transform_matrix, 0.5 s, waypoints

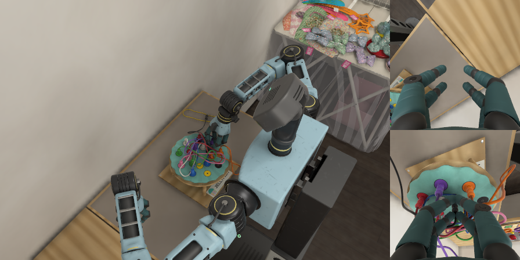R 343 -112 163, 10 32 -94, -95 31 0, 0, tips 19 -5 132, 19 5 133, -19 9 133, -19 -7 132. L 362 337 230, 0 0 -100, 68 73 0, 30, tips 18 23 131, 19 -23 131, -19 -23 131, -19 23 131. Base. Camera -99 628 1360, 36 -50 -79, -81 -59 0
right matrix: -0.290 -0.952 0.100 0.343 -0.898 0.306 0.317 -0.112 -0.332 0.002 -0.943 0.163; gripper: 0.000; thumb: 0.019 -0.005 0.132; index: 0.019 0.005 0.133; middle: -0.019 0.009 0.133; ring: -0.019 -0.007 0.132
left matrix: -0.732 0.681 0.000 0.362 0.681 0.732 0.001 0.337 0.001 0.001 -1.000 0.230; gripper: 0.030; thumb: 0.018 0.023 0.131; index: 0.019 -0.023 0.131; middle: -0.019 -0.023 0.131; ring: -0.019 0.023 0.131
base: 0.000 0.000 0.000

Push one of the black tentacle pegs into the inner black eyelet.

right matrix: -0.305 -0.952 0.023 0.346 -0.950 0.306 0.063 -0.117 -0.067 -0.003 -0.998 0.165; thumb: 0.019 0.005 0.127; index: 0.019 -0.010 0.125; middle: -0.019 -0.008 0.125; ring: -0.019 0.008 0.126
left matrix: -0.732 0.681 -0.001 0.362 0.681 0.732 0.000 0.338 0.001 0.000 -1.000 0.230
